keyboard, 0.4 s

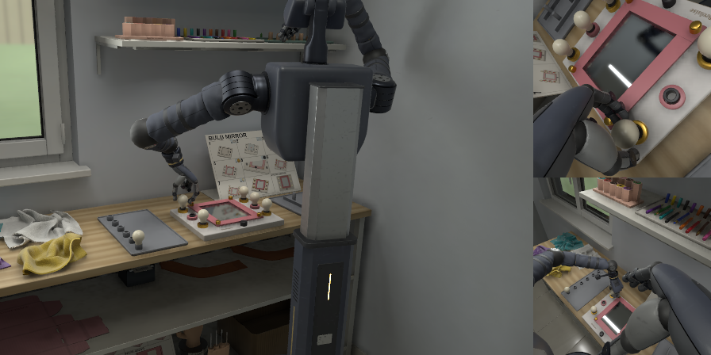R 102 44 1817, -26 87 -42, -85 0 52, 96, tips 15 -12 123, 21 106 124, 4 106 125, -13 107 122, -28 104 102. L -288 665 1913, -23 97 -9, -91 -25 -34, 42, tips 15 -18 124, 24 -75 125, 6 -75 125, -10 -40 62, -21 -39 56. Base. Camera 1503, 1 28 96, 100 -5 0

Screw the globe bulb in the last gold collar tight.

L> w1 q45 ring 0 0 2 little 0 0 2
